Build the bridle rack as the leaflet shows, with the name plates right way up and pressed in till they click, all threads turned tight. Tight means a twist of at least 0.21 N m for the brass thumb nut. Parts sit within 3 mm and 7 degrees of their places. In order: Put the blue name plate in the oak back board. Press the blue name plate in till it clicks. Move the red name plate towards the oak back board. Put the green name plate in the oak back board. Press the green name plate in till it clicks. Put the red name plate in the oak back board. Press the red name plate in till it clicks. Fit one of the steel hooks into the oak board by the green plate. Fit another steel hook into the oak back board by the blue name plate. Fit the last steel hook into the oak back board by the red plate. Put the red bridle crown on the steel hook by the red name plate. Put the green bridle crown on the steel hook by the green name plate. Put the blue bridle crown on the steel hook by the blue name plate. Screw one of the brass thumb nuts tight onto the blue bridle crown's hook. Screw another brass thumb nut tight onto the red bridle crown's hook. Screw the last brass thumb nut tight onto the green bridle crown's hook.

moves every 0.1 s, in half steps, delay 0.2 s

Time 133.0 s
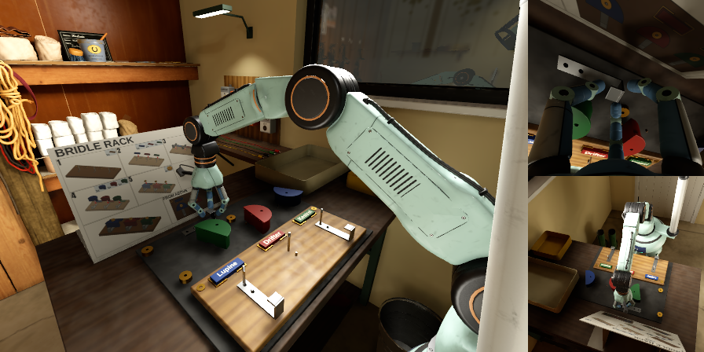C524 R459599410500600500575500566037t500473647i523514646m477513647e524510359

hold
Rt500512500i490494500m510494500
hold
Rt500511500i490494500m510494500
Rt500500498i499499498m502499497
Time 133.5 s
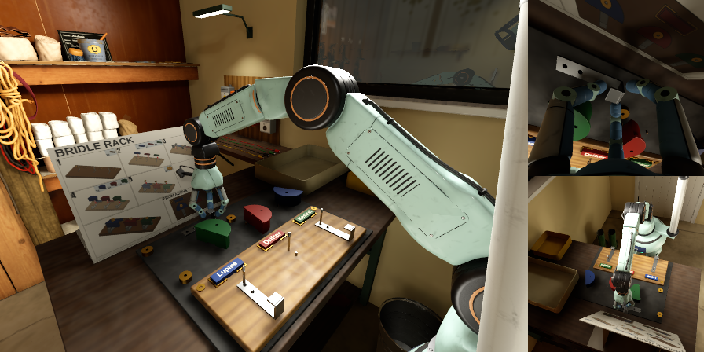C524 R459599410500600500575500566028t500479647i520512647m480511647e524510359

Rt500502496i494497495m507497495
Rt500503496
R501484498i494498497m506497497
R501458498500498500500m505498498
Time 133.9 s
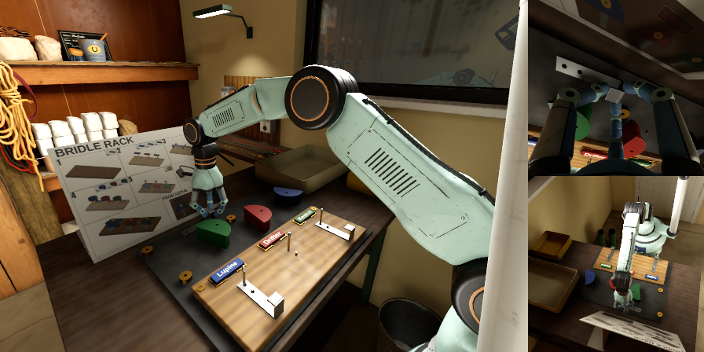C524 R459599410500600500575500566023t500481646i518510646m483510646e524511359

R508432493501484503500i495498498
R521412484504462506500i494498498
R537410474511436510500t500505498i493497497m507497497
R549424464519416511500i492496497m508496496
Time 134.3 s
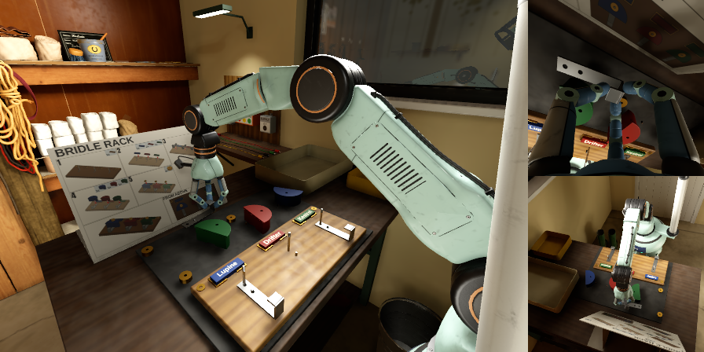C524 R460589409499600501569500573023t500481645i518510646m483509646e526507357

R556442458525404512500t500506498i491496496m509496496
R556458458531402510500
R556468458534402508500t500505498
R556478458537404502500
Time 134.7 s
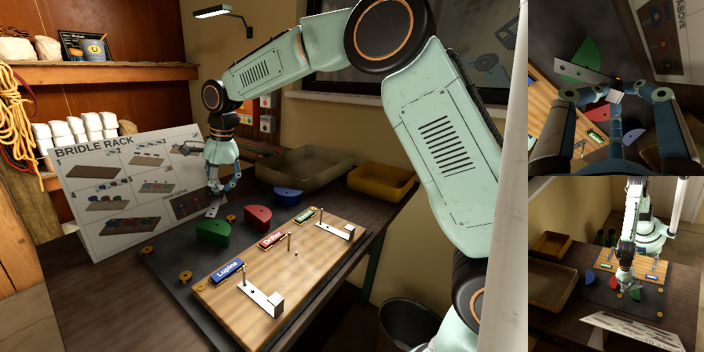C524 R470574401486598512512489599022t500482645i518510645m483509646e543488346

R557484456539404497500
R557488456540404491500
R557490456541404484500
R556492458541406480500
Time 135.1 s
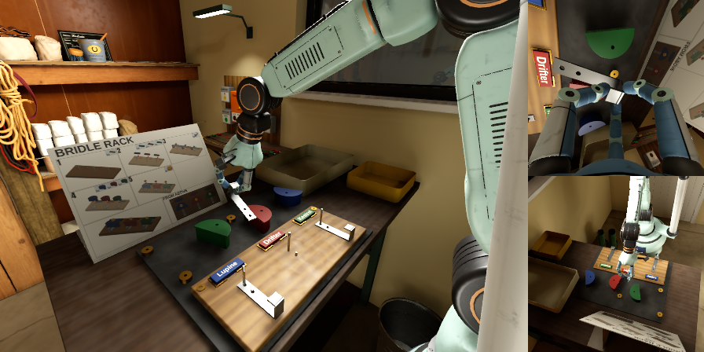C524 R482569393471592525446463576022t500482645i518510645m483509646e562477332

R556496458535406475500
R553498459526406466500
R552498461520406459500
R552500461515406456500
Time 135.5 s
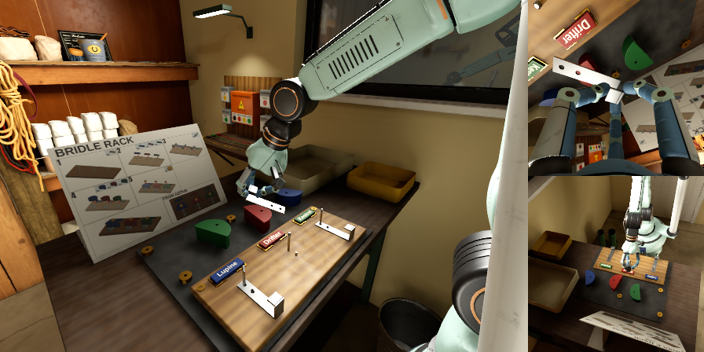C524 R494568383466590528408462510022t500482645i518509645m483509646e576473321

R552502461509404458500
R552504461504402460500
R550504462501402462500
R550504462499400466500
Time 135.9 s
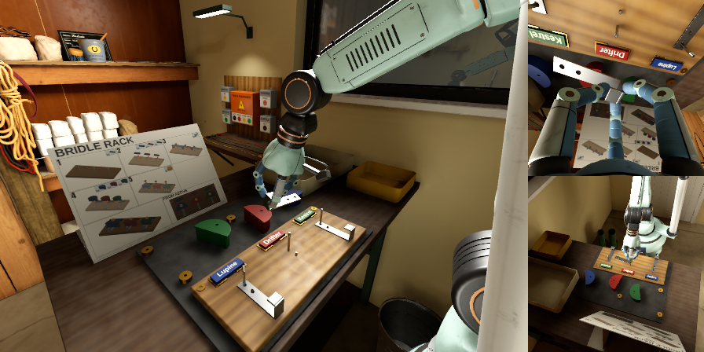C524 R505568375479596517419492443022t500482645i518510645m483509646e582472317

R552506461496398471500
R555508460494398475500
R553510459495396482500
R553512459495396487500
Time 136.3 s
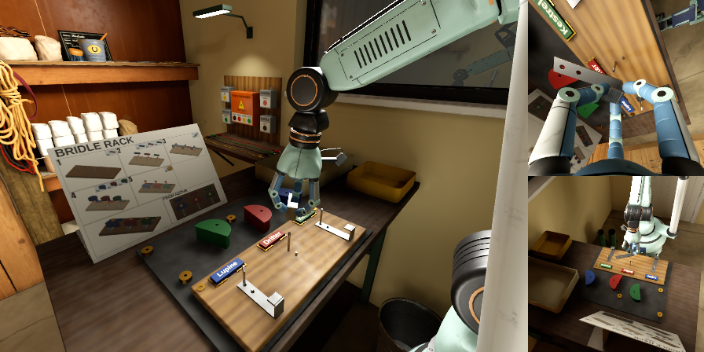C524 R517570366493600505479504402022t500482645i518510645m483509646e585472315

R550510462497404492500
R543510467498418495500
R528510478499446497500
R513508491498474499500
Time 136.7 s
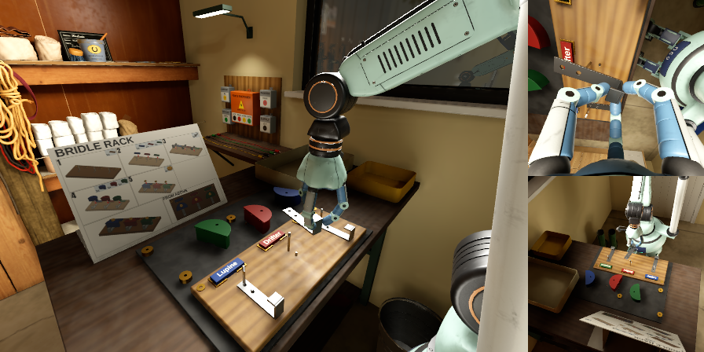C524 R528572357499600501550501413022t500482645i518510645m483509646e591472310

R503506499
R499504502
Ri490497496m509498496
R500500500
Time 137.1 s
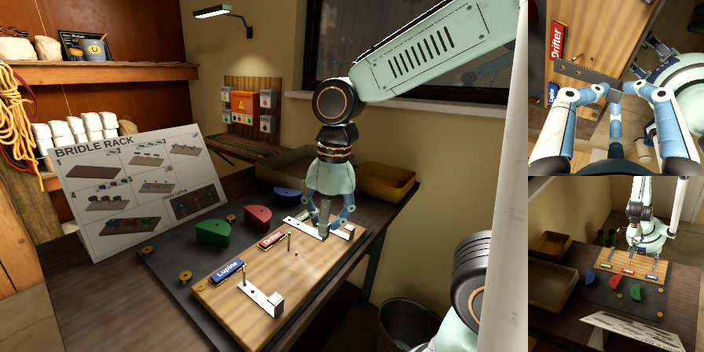C524 R531574355500600500565500424022t500482645i518510645m483509646e593472307

R500500500
hold
hold
R500510500497502496500
R502520501494504495500
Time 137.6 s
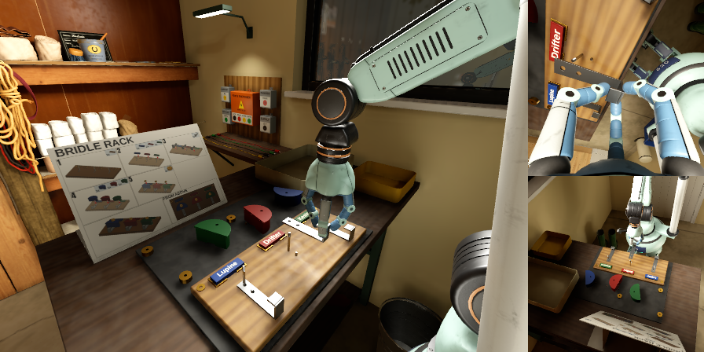C524 R531574355500600500565500424022t500482645i518510645m483510646e593472308

R501522503492504494500
R501520503494504495500m508497496
R496518500
R492516498
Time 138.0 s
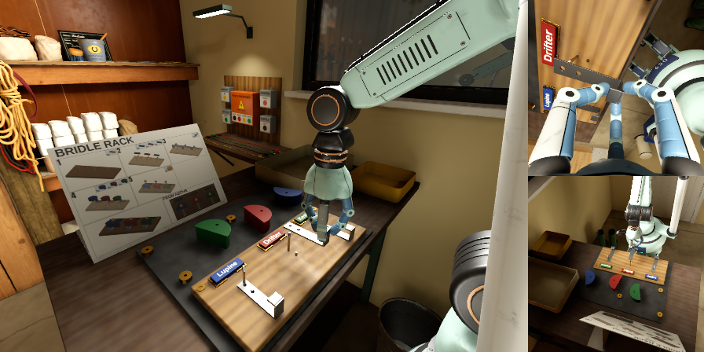C524 R531577355503600496563495422022t500482645i518510645m483510646e588472310

R494514499
R498512499
R501508498498500499500
R503506499
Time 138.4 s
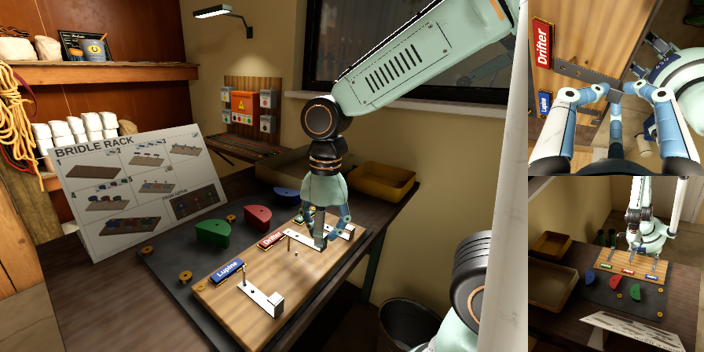C524 R530581355505600494562493422022t500482645i518510645m483510645e585472313

R502504501
hold
hold
hold
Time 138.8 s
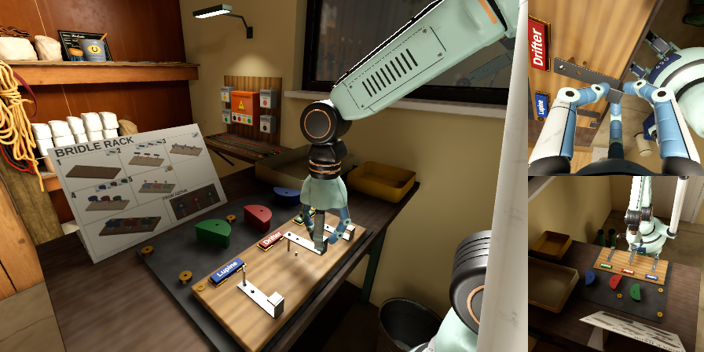C524 R531583355505600493562492422022t500482645i518510645m483510645e584472314

hold
R498514499501500498500
R499530497
R501536498503500499500
R501532498
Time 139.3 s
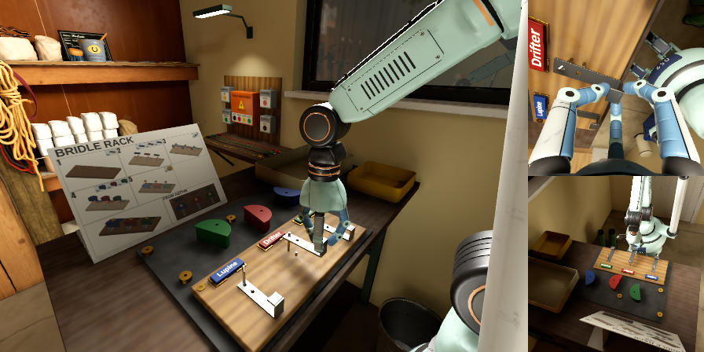C524 R530585355506600494562492422022t500482645i518510645m483510645e583472315

R501526498504500502500
R501522498i490496495m509497497
R501518498505500504500
R501514498505500504500
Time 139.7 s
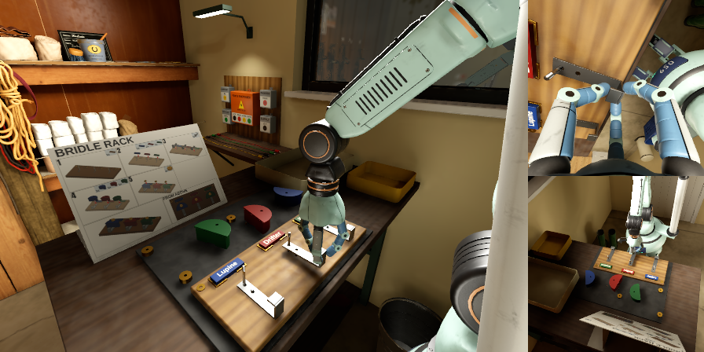C524 R531592355506600496562493422022t500482645i518510645m483510645e580472318

R503512499505500504500
R503512499505500504500
hold
R500502500
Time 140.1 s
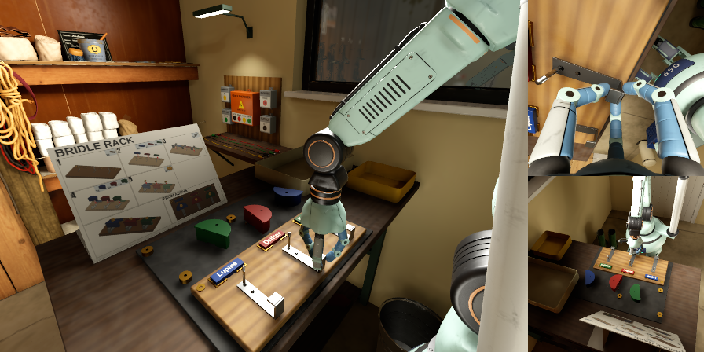C524 R531595354503600499562497422022t500482645i517510645m483510646e580472318

hold
hold
Rt500503499i493497497m506498498
Rt500501499i497499499m502499499
Rt500499500i501501500m499501500
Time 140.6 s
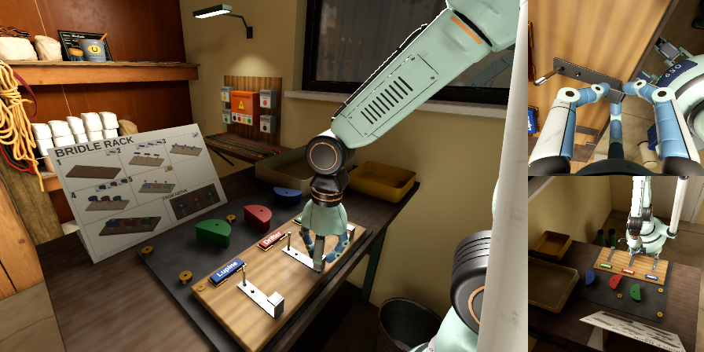C524 R531595354502600500562498422022t500482645i517510645m483509646e580472318

Rt500497500i502502500m497502500
Rt500496500i503502500m496502500
Rm497502500
Rt500497500
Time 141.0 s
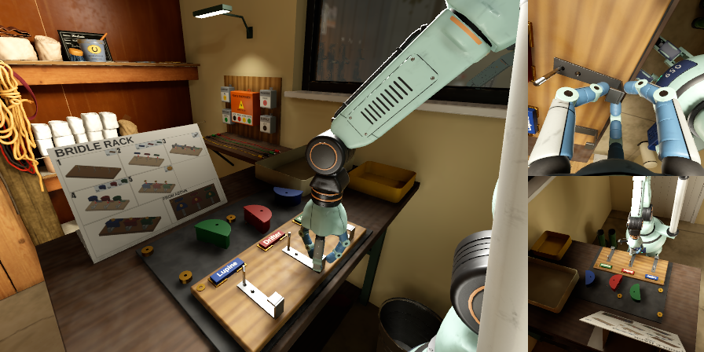C524 R531596354502600500562498422026t500480645i519511645m481510646e580472318

Rt500497501i501501501m498502501
Rt500497501i502501501
Rt500497501m498501501
Rm499501500
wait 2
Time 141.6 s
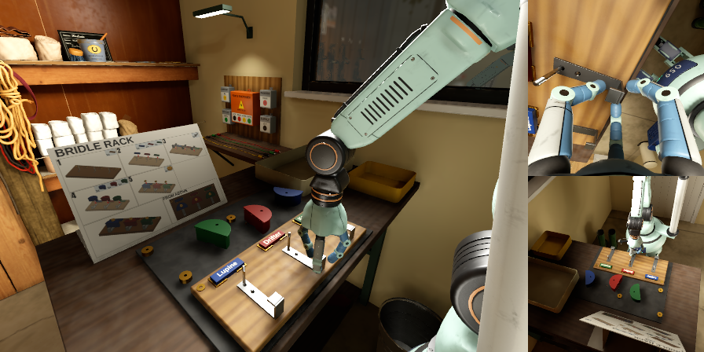C524 R531596354502600500562499422036t500474646i523513646m477513647e580472318

R500476500500502500500t500488500i511506500m489506500
R499452502500508500500t500483500i515509500m485509500
R491444514502538501500t500485500
R482450529502574501500i508505500
R475466537503594504500
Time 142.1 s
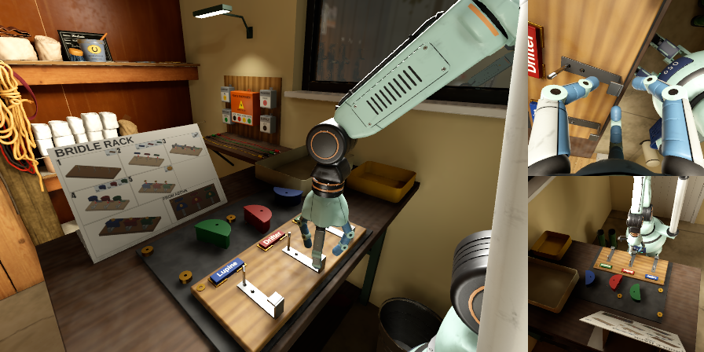C524 R531589355502600500557499418061t500461647i533519646m467519647e583472315

R475480537504598506500
R476490535505598509500
R475494537505600512500
R477496538506600514500
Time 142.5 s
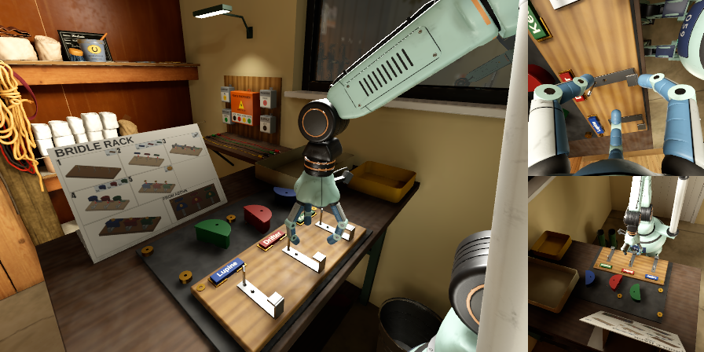C524 R526582362499600502493502400071t500456647i538522646m462522646e583472315

R478496536506598516500
R476498535504598520500
R476502535502596523500
R478502536501596525500
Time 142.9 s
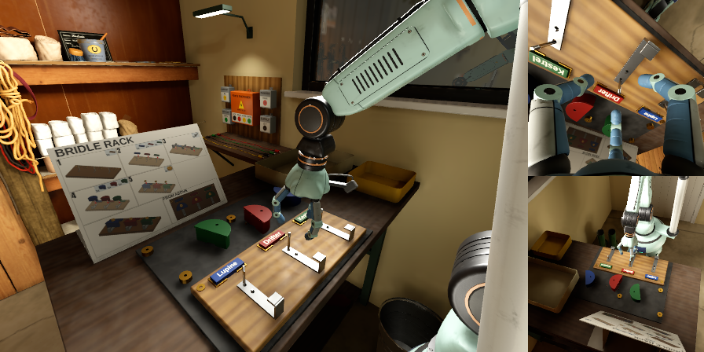C524 R520581371492599509427500432071t500456647i538522646m462522646e581472316

R478502536498596526500
R476502535496596527500
R476504535493596528500
R475504537489596528500
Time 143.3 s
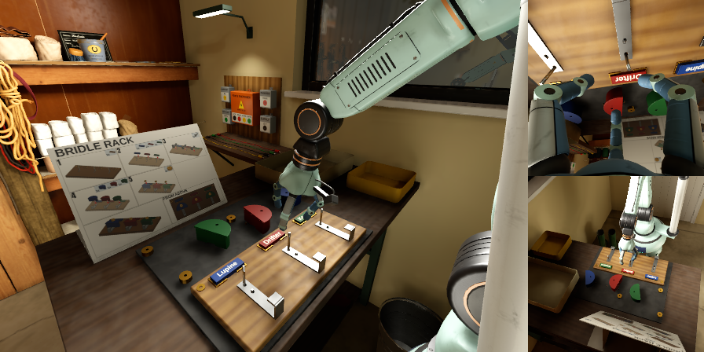C524 R515582379483597518401483497071t500456647i538522646m462522646e579472318

R475504537485596526500
R475506537481596522500
R475506537480594519500
R474506539477594515500
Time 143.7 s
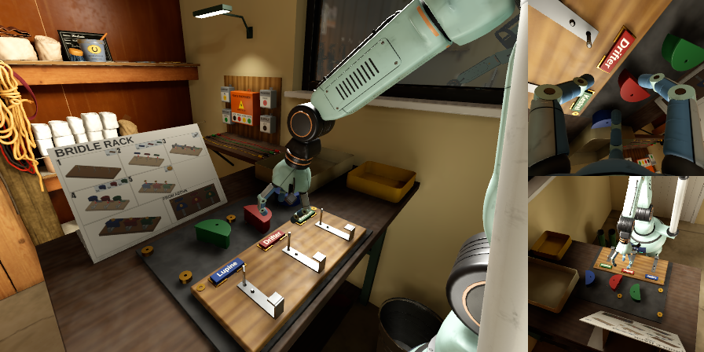C524 R510583387480595523429470564071t500456647i538522646m462522646e574473322

R474506539474596512500
R476508540472596507500
R476508540472596502500
R474508539473596496500
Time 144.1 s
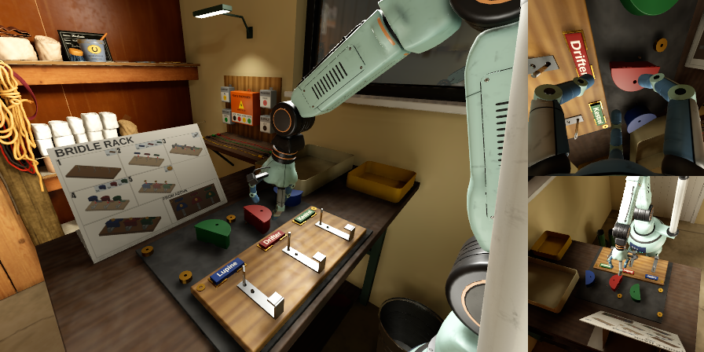C524 R504584395485597518492481598071t500456647i538522646m462522646e566475330

R474508536475594492500
R476508535479590492500
R481508531486578493500
R489508519494548495500
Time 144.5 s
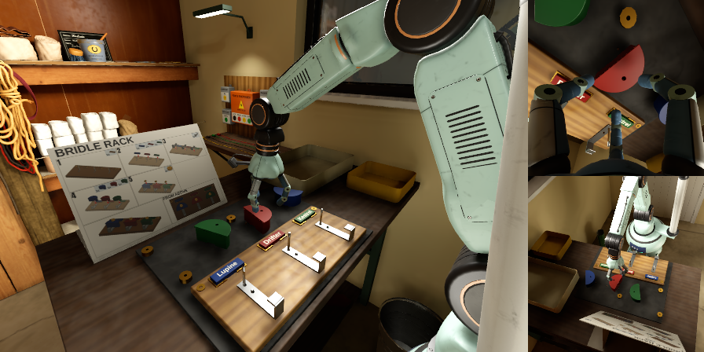C524 R499586403496600504558499581071t500456647i538522646m462522646e555482342

R495508506
R500506500
R501504498
hold
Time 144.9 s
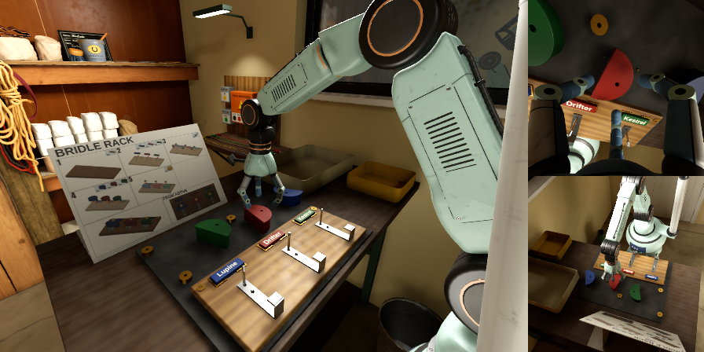C524 R497587406500600500579500561071t500456647i538522646m462522646e550486348

hold
hold
R500516500500502500500
R500532500
R500538500
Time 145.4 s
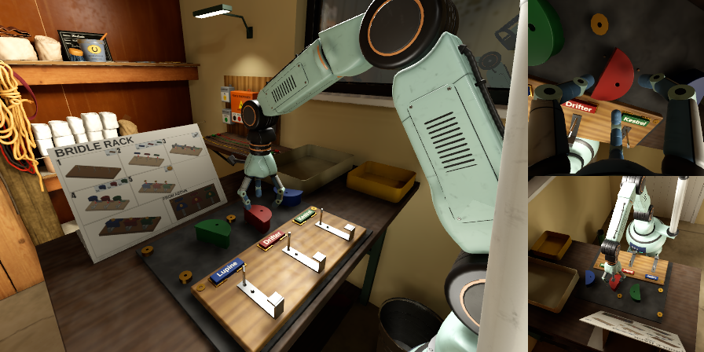C524 R497588406500600500579500561071t500456647i538522646m462522646e550486348

R500536500
R500534500
R501528498
R500516500
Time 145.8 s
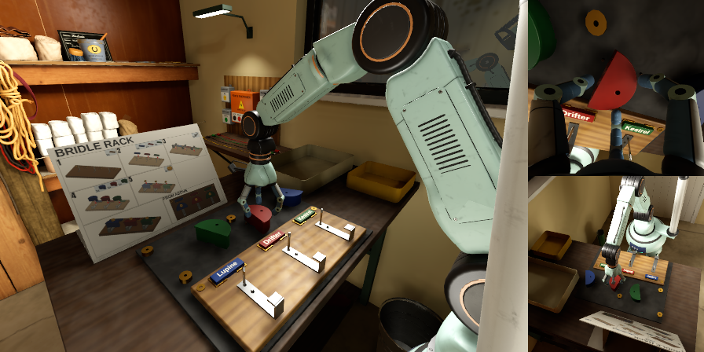C524 R497595406500600500580500561071t500456647i538522646m462522646e548488350

hold
hold
hold
Rt500512500i490494500m510494500
hold
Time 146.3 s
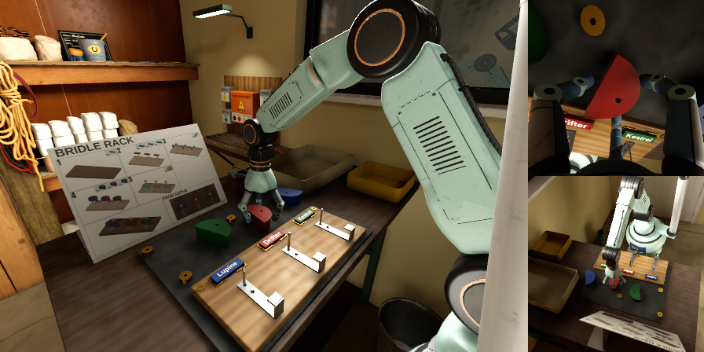C524 R497599406500600500580500561071t500456647i538522646m462522646e547489352

Rt500510500i490494500m510494500
Rt500502499i496498499m504497499
Rt500507497i490494496m510493496
Rt500512496i484490494m516490494
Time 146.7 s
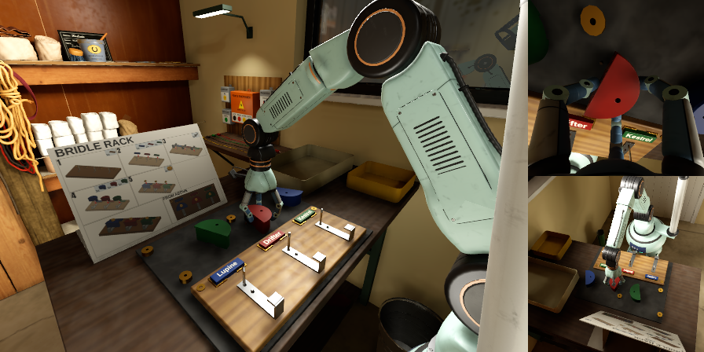C524 R497599406500600500580500561056t500465647i532519647m468519647e547489352

R500486500t500513496i486491495
R501460498500498500500m514492495
R506436487500480500500
R512420470500450500500m514491495
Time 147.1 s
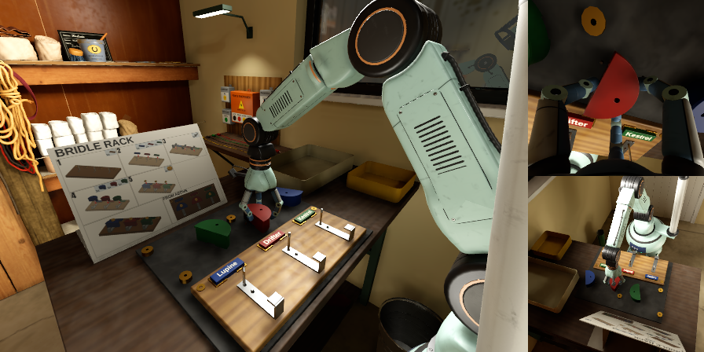C524 R497597406500600500579500561054t500465646i530518646m470518646e547489351

R519424456500426500500
R524442447498408499500
R525462443498400499500
R526476442498398499500
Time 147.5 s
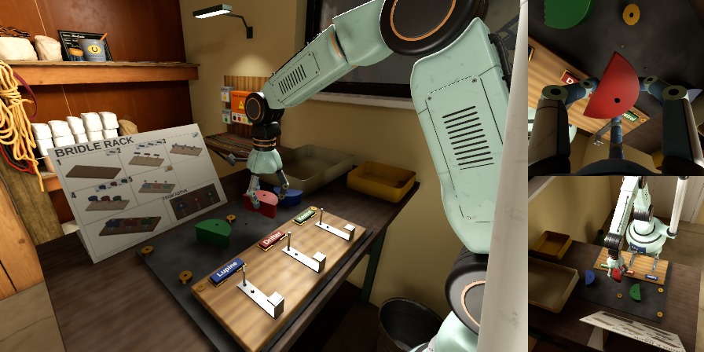C524 R500581399500600501548500588054t500465646i530518646m470518646e554482343

R527484440498396499500
R526490442500396500500
R524494447500402500500
R521498452498416499500i487491495m513490495
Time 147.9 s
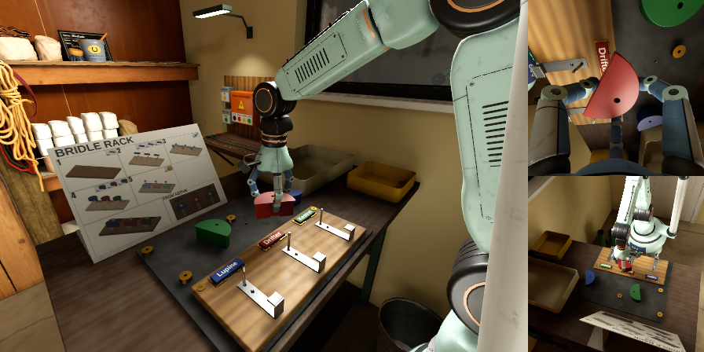C524 R506576386500600500473500596054t500465646i530518646m470518646e563477333

R514502467498442499500
R505506485498472499500
R501506498i488490496
R499504502
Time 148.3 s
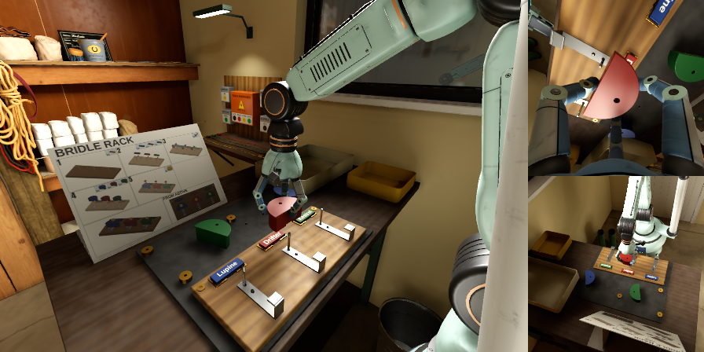C524 R510576377499600500428499569054t500465646i530518646m470518646e569474327

R500502500
hold
hold
hold
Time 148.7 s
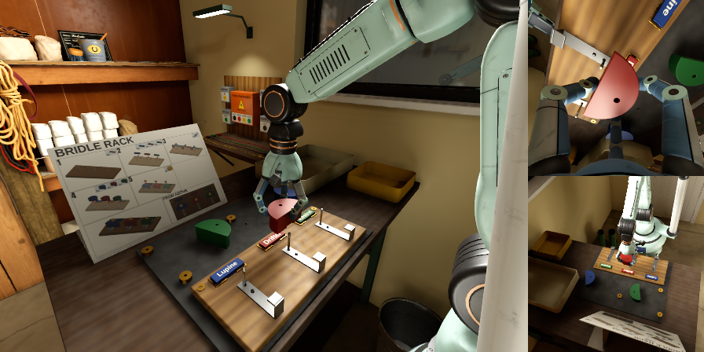C524 R510577377500600500427500568054t500464646i530517646m470517646e569474327

R506504487
R514508476498502499500
R518508471
R518508473498502499500
R517510475m512490496
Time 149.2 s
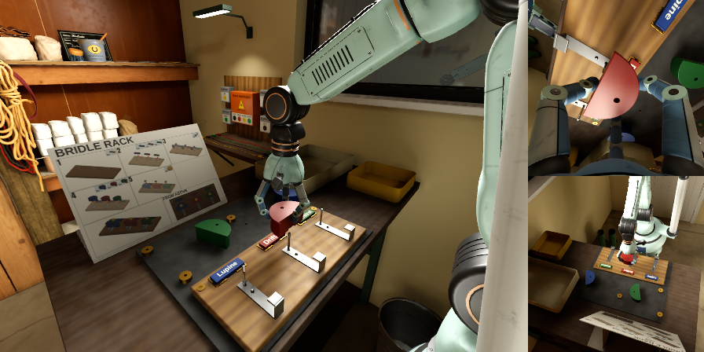C524 R511578375500600499428500569054t500464646i530517646m470517646e570474326

R514512480499502497500
R509512491
R503510499498500499500
R501508503
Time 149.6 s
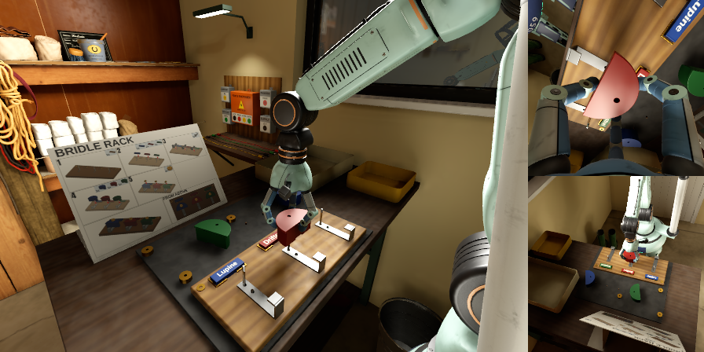C524 R515580369501600499429501570054t500464646i530517646m470517646e573473324

R499508502
hold
hold
Ri488489496m512489496
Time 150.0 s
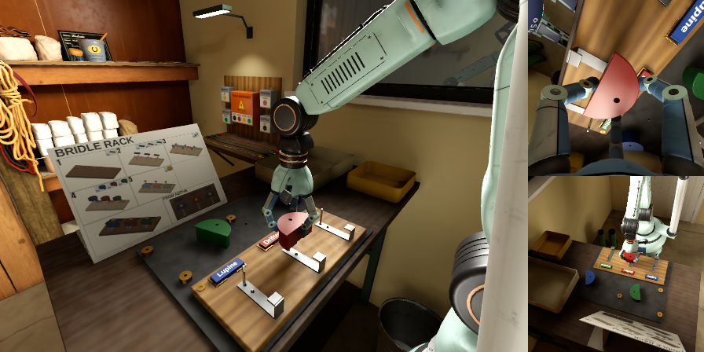C524 R515583369501600498429502570054t500464646i530517646m470517646e572473324

hold
R500502500
R500518500
R500534500
R500540500
R500538500
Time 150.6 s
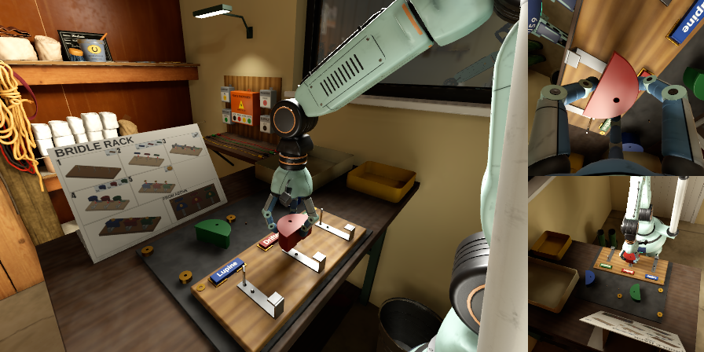C524 R515584369501600498429502570054t500464646i530517646m470517646e571474325

R500530500
R500522500
R500516500
R500510500
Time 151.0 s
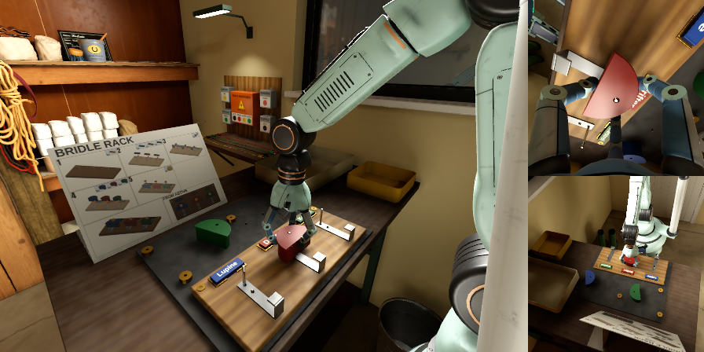C524 R515592370501600498429502570054t500464646i530517646m470517646e567475328

R500504500
hold
R500502500
hold
